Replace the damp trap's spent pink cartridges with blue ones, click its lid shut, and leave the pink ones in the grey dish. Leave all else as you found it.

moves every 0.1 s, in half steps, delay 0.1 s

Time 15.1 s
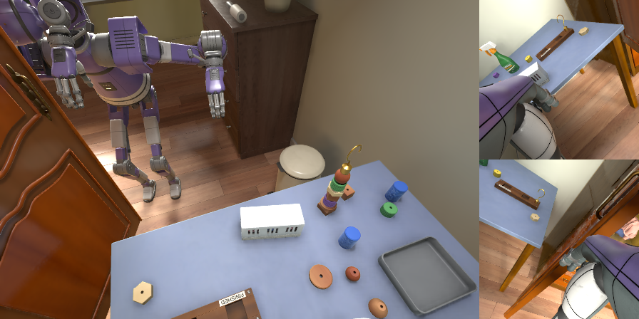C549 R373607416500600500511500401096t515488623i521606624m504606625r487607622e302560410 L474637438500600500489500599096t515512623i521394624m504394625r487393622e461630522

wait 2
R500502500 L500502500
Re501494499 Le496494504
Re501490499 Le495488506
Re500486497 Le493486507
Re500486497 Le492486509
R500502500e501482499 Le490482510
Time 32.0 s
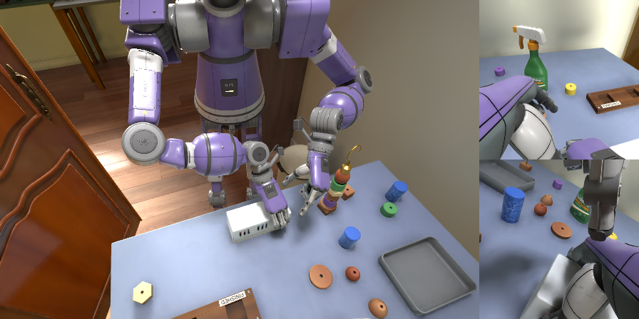C549 R528672344513599505537500407063t519508625i521586625m504586625r487585622e441601351 L535643339445581481467500595058t515503624i515403626m506457574r490460566e596613431

L508576542492494524500
Rt496549486r501493499 L505554529494496518500
L503530515
hold
hold
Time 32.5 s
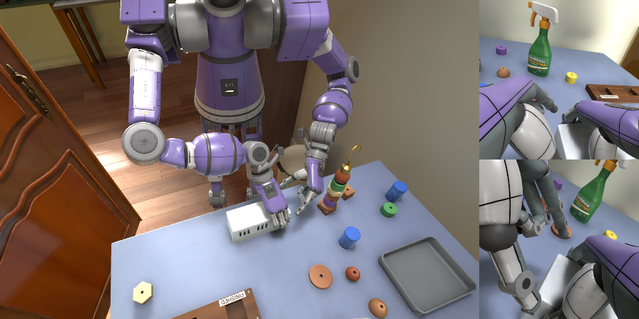C549 R528672344513599505536500407063t518508625i521586625m504586625r488585622e441601351 L536658347434570474464500593058t515503624i515403626m506457574r490460566e591613449

hold
L497514500498506499500
Rt495549486 L494530498498510499500
L489554494500508500500
L485572493
L482576494
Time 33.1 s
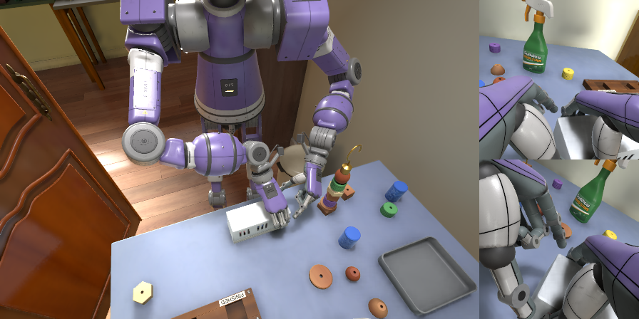C549 R528672344513599505536500407063t518508625i521586625m504586625r488585621e441601351 L535664347433571477468500595058t515503624i515403626m506457574r490460566e592614446

L482568494
L486560495
Rt494549486 L491542495
L496522499
hold
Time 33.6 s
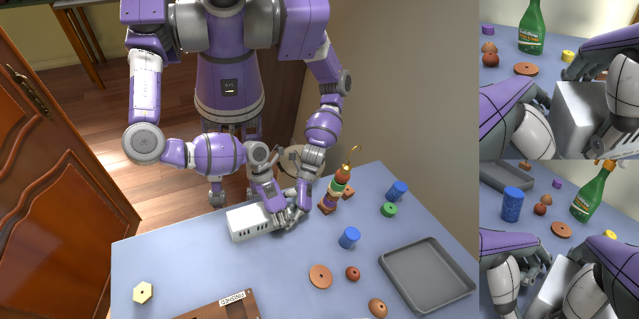C549 R528672344513599505536500407063t517508625i521586625m504586625r488585621e441601351 L531681345433571478468500595058t515503624i515403626m506457574r490460566e585621443

hold
hold
L501502498t500497500i500501500
Lt500494500i500503500
L498502499
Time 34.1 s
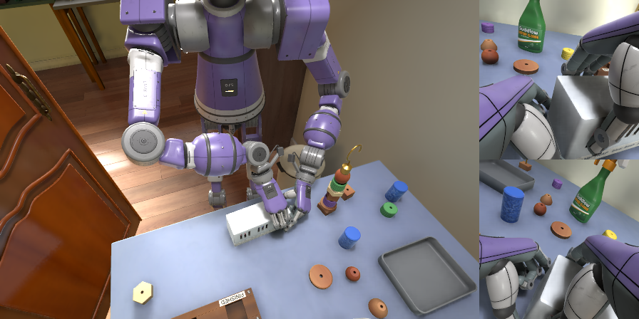C549 R528672344513599505536500407063t514507624i521585625m504586625r488586621e441601351 L531682345433571478468500595056t515501624i515404626m506457574r490460566e584621443

Lt500495500i500503499
Rt499549486i499470495r501492500 L500500500t500495500i500503500
Lt500495500i500504500
Lt500495500i500505500
Lt499500500
Lt500501500i500504500
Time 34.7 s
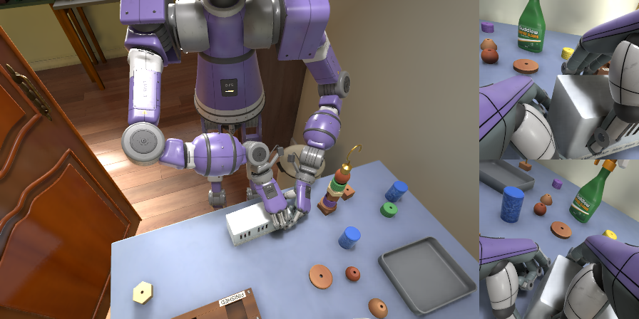C549 R528672344513599505536500407063t514507624i521585625m504586625r488586622e441601351 L531682345433571478468500595046t515495624i515411626m506457574r490460566e584622443

Lt500491500i500507500r500500499
Rt500549486 Lt502471497i502526498m500500498r500500497
Lt503454490i504542491m500500497
Lt504450486i505547487m500500497r500500497
R500498500 L500502500t504449485i505548485m500500497r500500497
R500494500 L498502499m500500497r500500497
R500488503 L498504499m500500497r500500497
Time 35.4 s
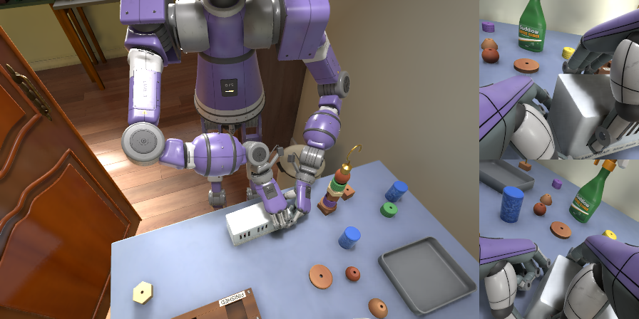C549 R527672344513599505536500407063t514507624i521585625m504586625r488586622e441601351 L531683345433571478468500595041t517491624i518414626m506457571r490460562e584622443

R502484501t501549486r500493499 Lm500500497r500500497
R500482500 L503508500
R500486500 Lm500500497r500499497
R500484500 L503504500501500498500
R501486498t504549486 L503502500m500500497
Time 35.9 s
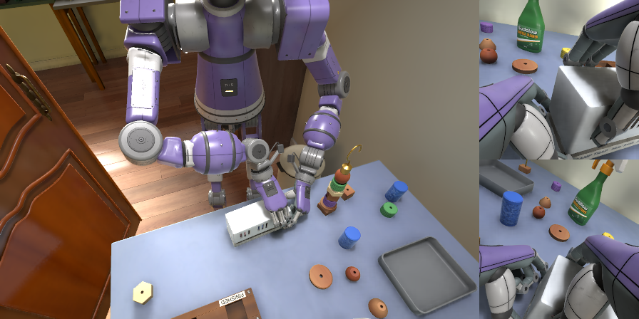C549 R527669344513599505537500407063t512507624i521585625m504586625r488587621e441600350 L531682345432570478469500595041t516491624i515413625m506457566r490460558e584622442

R501492498 Li506550486m500499498r500499499
L503502500
R500498500
Lt503452486m500499499r499498499
R500496500 Lt501463492i504539493r500499500
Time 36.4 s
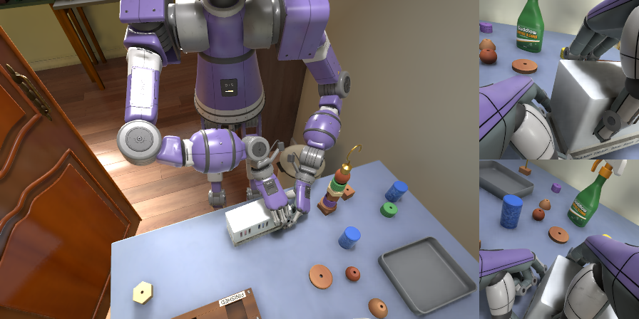C549 R527667344513599505537500407063t513507624i521585625m504586625r488587621e440599349 L531682345433571478469500595041t516490624i514413625m506456563r490458556e584622442

R500482500 L503500500t500487499i501514500
R501462498t505549486r500492500 L503498500t500501500i500499500m500501501r501501501
R501442498 L503496500t500501500i500498500r500501500
R498430496500500500500 L503492500t501501500i500498500
R491426483501498498500 L506476502t501501500i500498500
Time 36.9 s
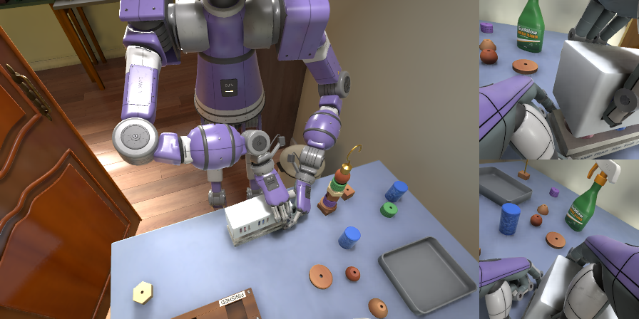C549 R528659344513599505537500407063t514507624i521585625m504586625r487586621e440595348 L531682345433571478469500595045t515494624i515411625m506456563r490458556e584621443

R483428464 L509458505t501504500i500495500m500500501r500501502
R474448439502498497500 L514436505t500510499i500491500m500501506r500501505
R466468420501498496500 L516424505500500497500t499512500i500488500m500500506r500501507e537464511
R460478408501498496500 L509438505504502485500t499508500i500493500m500500506r500501506e526476502
R459484405502498497500 L502462501508504473500i500499500m500500505r500501505e506496492
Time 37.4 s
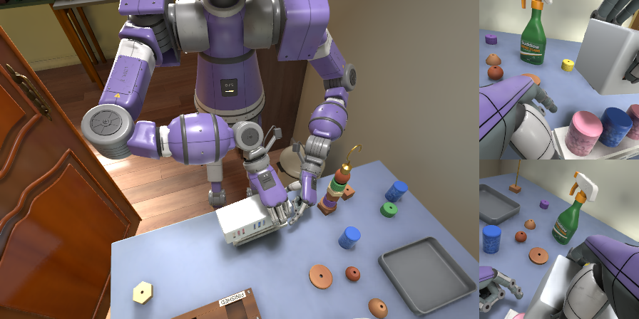C549 R522644332515599506538500408063t515507624i521585625m504586625r487586622e430584344 L534669346434571478469500595059t516503624i515401625m506457568r490459561e590616445

R460486408502498497500 L492478497509506469500i501503501m500500504r500500503
R460486408501498496500 L486482495509506466500t500499500m500500503
R460486408501498496500 L482486494509506466500i500501500
R460486408501498496500 L479488491509504466500
R460486408501498496500 L477490490511504466500
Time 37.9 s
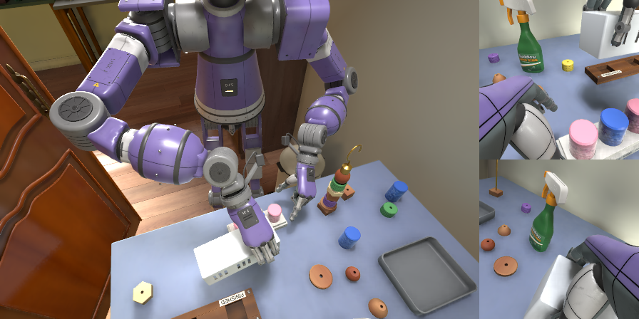C549 R511640307519598509540501409063t515507624i521585625m504586625r487586622e421576344 L533662346456589486473502596062t515505624i515401625m506457574r490460566e589619440

R462488412 L477490490511504466500
R470490431500500497500 L479492491509506466500
R480492451 L478492493509506466500
R490496477 L478492493510506467500
L479492491509504469500
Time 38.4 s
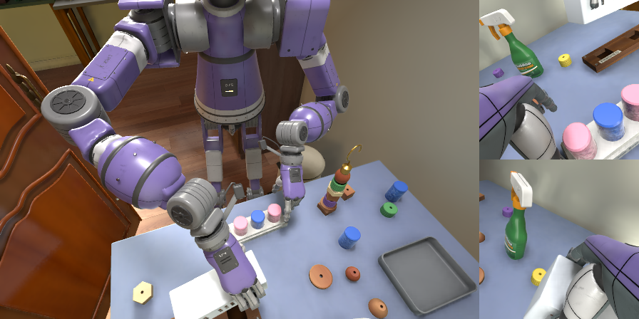C549 R503637287522597510541500409063t515507624i521585625m504586625r487586622e420573344 L528660344485599495478501597061t515505624i515401625m506457574r490460566e579628426

L486496495506502479500
R500500500 L496498499
hold
hold
hold
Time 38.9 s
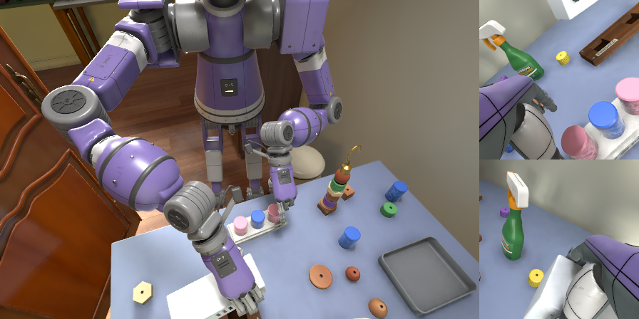C549 R502637286522597510541500409063t515507624i521585625m504586625r487586622e420573344 L526659343500600500480500598061t515505624i515401625m506457574r490460566e573631418

R500500500500498500500 Lt500501500i501499500m500500504
Lt500503500i504497500m499495523
Lt500505499i507495499m499471544
Lt500505499i507495499m500446545
Lt500504499i505496499m501448527
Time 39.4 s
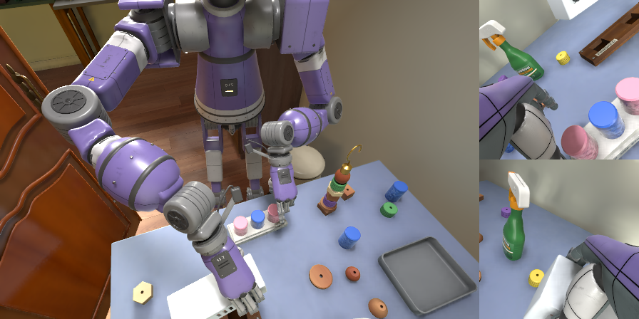C549 R502637286522597510542500409063t515507624i521585625m504586625r487586622e420573344 L526659343500600500480500598068t515508624i519398625m505452599r490460566e573631419

Lm502462507
hold
hold
L494522498t500498501i500507502m500503500
L491544495t500492501i500512501m500511500
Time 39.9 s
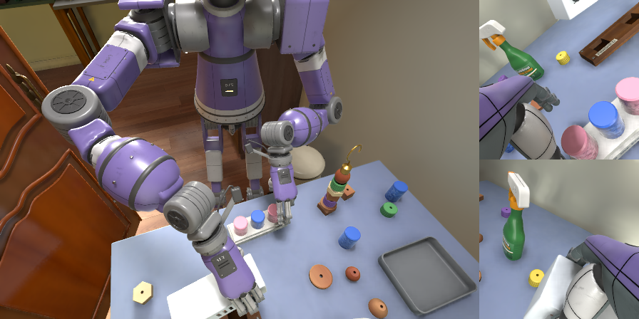C549 R502637286522597510542500409063t515507624i521585625m504586625r487586622e420573344 L526659343500600500480500598096t515512623i524394624m507395625r490460566e573631419

L494552498t500489501i500515501m500512500e498502509
L498546499t500487501i500511500m500512500
L502528501i500511500m500512500
L499510502t500495499i500511500m500512500
L500502500t500497498i500511500m500512500
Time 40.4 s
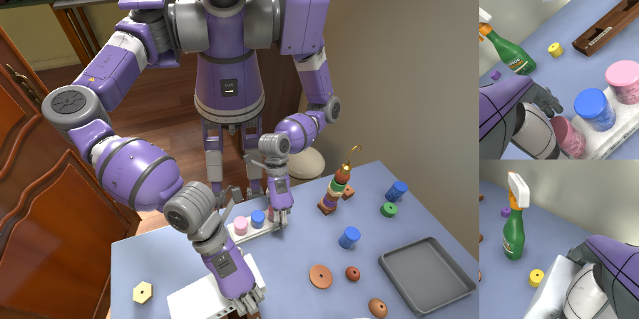C549 R502637286522597510542500409063t515507624i521585625m504586625r487586622e420573344 L525670342500600500480500598071t515497626i523412626m507411625r490460566e572631421

Lt500492499i500511500m500512500
Lt500489500i500511500m500512500
Lt500488500i500506500m500505500
Lt500489500i500505500m500505500
Lt500489500
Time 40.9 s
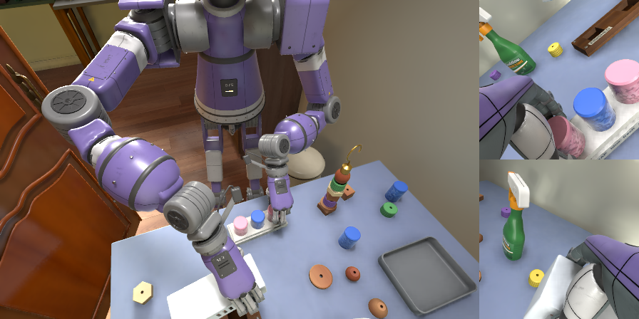C549 R502637286522597510542500409063t515507624i521585625m504586625r487586622e420573344 L525670342500600500480500598043t515486624i523429626m507428625r490460566e572631421

Lt500495499i500505499m500504499
L500496500t501484497i499511497m499510497r500500497
L500480500t502473492i498517495m499515494
L501458498t502472492r500500497
L508434496500502500500t503469491i498518495m500517494r500500497
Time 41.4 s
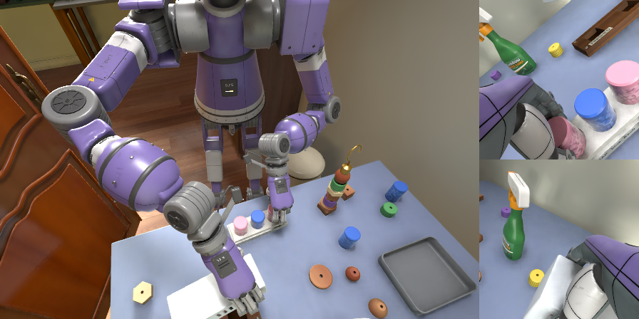C549 R502637286522597510542500409063t515507624i521585625m504586625r487586622e420573344 L525669342500600500480500598036t515482624i524431625m506430625r490460563e572631421

L517418491501506498500
L533408483500508497500i498518495r500500497e529480459
L544408479500508497500m499515494r500499497e537472455
L554408476501508498500t502472493i498515496m499514495
L557412476502508497500t502476494i498513497m499512496r500499497
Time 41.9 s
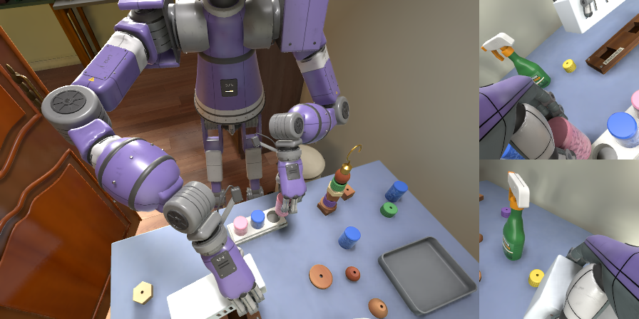C549 R502637286522597510542500409063t515507624i521585625m504586625r487586622e420573344 L531648339502600500484501599035t515482624i524432625m507431625r490459559e578627412

L562412475501508496500t502478495i498512497m500511497
L564418476500508497500t502481496i498511497m500509497r500499498
L570422475501508498500t501484497i498510497
L575424475501508498500t501485498i499509498m500508498r500499499
L580428476501506498500t501484497m500508497
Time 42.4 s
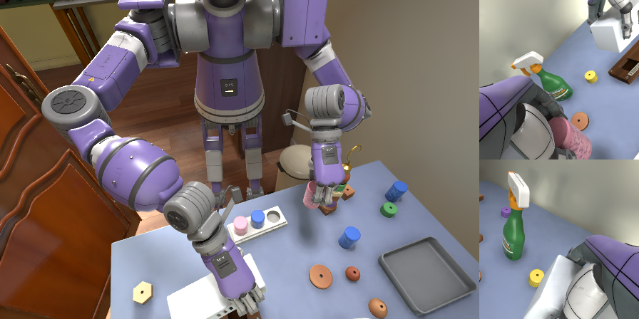C549 R502637286522597510542500409063t515507624i521585625m504586625r487586622e420573344 L548625333504600501492500600036t515483624i524432626m506431625r490458556e588617403

L584438479500506500500t502477495i499512497m500510497
L592448483498506499500t502475494i498512497m499511496
L596464483498508499500t502475494
L602484486501506498500
L605504485500506500500
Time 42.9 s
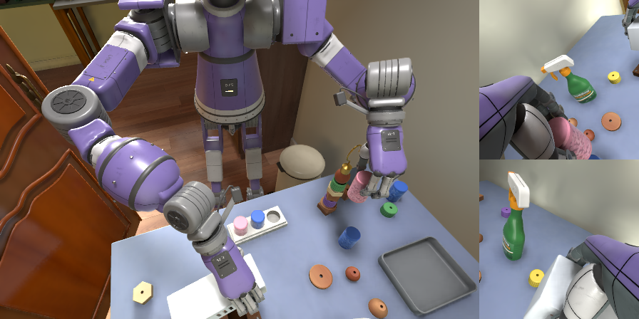C549 R502637286522597510542500409063t515507624i521585625m504586625r487586622e420573344 L571610327505600500499500600036t515483624i524432626m506432626r490457555e599606404

L601526484500506500500t502477495
L595542485498506499500
L587554482498506499500
L582564480500504500500t502478495
L576574478500504500500
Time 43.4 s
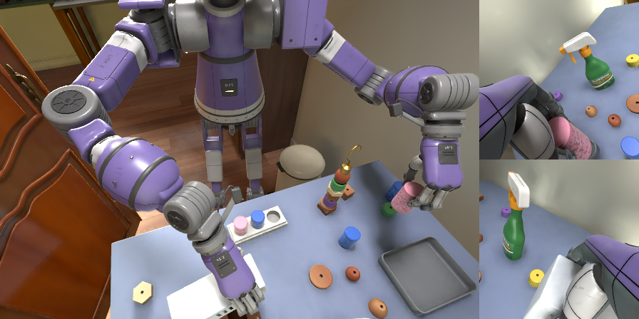C549 R502637286522597510542500409063t515507624i521585625m504586625r487586622e420573344 L598618323504600500505500600036t515482624i524432626m506432626r490457555e603603412

L567578476500506500500
L564584473500506500500
L559584472499504502500t501479496m500510497
L555590472499504502500
L550590471500504500500
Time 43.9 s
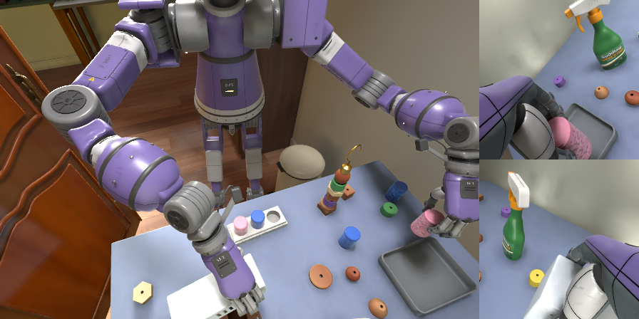C549 R502637286522597510542500409063t515507624i521585625m504586625r487586622e420573344 L617639316502600500510500600036t516483624i524432626m506432626r490457555e601606409

L545594471500504500500
L541592473499504502500
L529584479499504502500
Rt504550486m500484497r501493499 L517570485500504500500t501480496i498511497m500509496
L506548492
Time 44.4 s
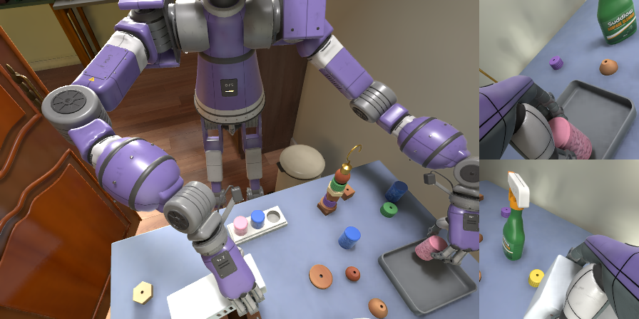C549 R502637286522597510542500409063t515507624i521585625m504586625r487586622e420573344 L629663310500600500513500599036t515483624i524432626m506432626r490457555e595606394

L498530496
L498512499t501477495i499512497m500510497
L497504500t502475494i499513496m500511496
Lt502474494
Lt502476495
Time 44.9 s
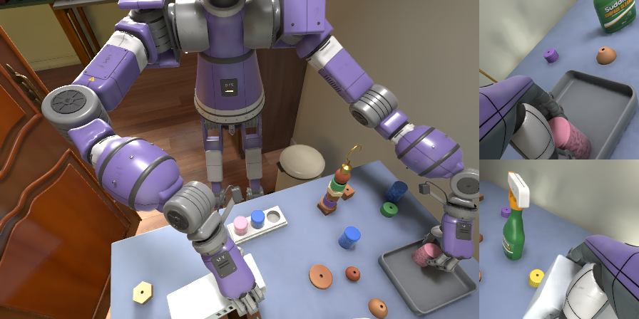C549 R502637286522597510542500409063t516507624i521585625m504586625r488586621e420573344 L630670309500600500514500599036t515483624i524432626m506432625r490457555e592605389

L500502500t501482496i498510497m500509497
L500504500t500494499i499503499m500503499
Lt500501500i500499500m500499500
L500500500t500501500i500498500m500498500
L500494500t500501500i500498500m500498500
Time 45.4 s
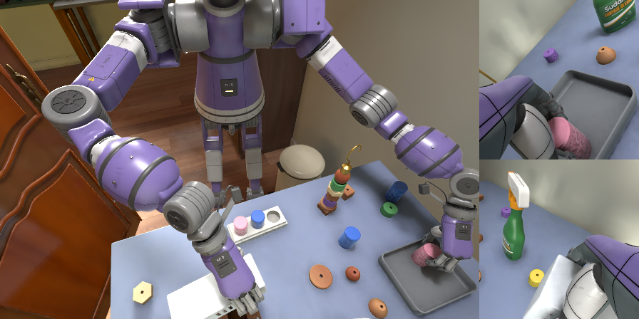C549 R502637286522597510542500409063t516507624i521585625m504586625r488586621e420573344 L630671309501600500514500599039t515485624i524431625m507430625r490457555e592605388

L500476500t500502500i500498500m500498500
L500456503t500505500i500493500m500493500r500501502
L502442514t500509500i500487500m500488500r500501505
L503440532i500486500m500487500r500502508
L502460562t500504500i500491500r500502506
